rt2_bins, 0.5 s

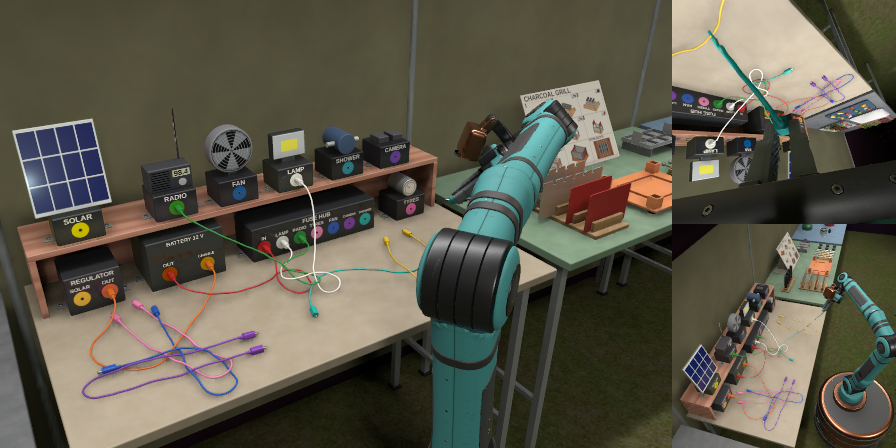R 415 -130 300, 24 70 -67, -94 33 0, 12. Base. Camera -638 446 819, 86 -25 -45, -28 -96 -1

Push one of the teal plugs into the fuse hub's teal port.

0 169 75 163 127 129 62 254 128 128 128
